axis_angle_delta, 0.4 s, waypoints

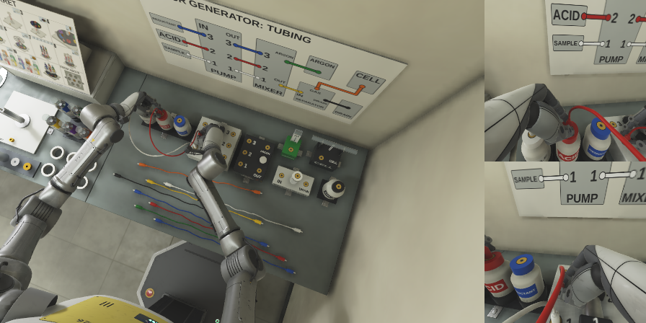R 676 123 81, 9 56 -82, 99 -13 1, 2, tips 16 38 134, 17 63 136, 7 48 68, -11 47 60. L 682 291 150, 12 -57 -82, -98 -18 -2, 2, tips 16 -39 135, 17 -64 136, 7 -49 68, -11 -47 60. Base. Camera 372 -164 1231, 22 8 -97, 35 -94 0

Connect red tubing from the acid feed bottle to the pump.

right position: 0.0 0.0 -0.4; rotation: 0.48 -0.88 0.04 0.8; gripper: 0.8; thumb: -0.1 -0.6 -0.1; index: -0.1 0.7 -0.1; middle: 0.0 0.0 0.2; ring: 0.0 -0.1 0.2
left position: 0.0 0.0 -0.2; rotation: 0.48 0.88 -0.01 0.8; gripper: 0.8; thumb: -0.1 0.7 -0.1; index: -0.1 -0.5 -0.1; middle: 0.0 0.0 0.2; ring: 0.0 0.1 0.2
base: 0.0 0.0 0.0
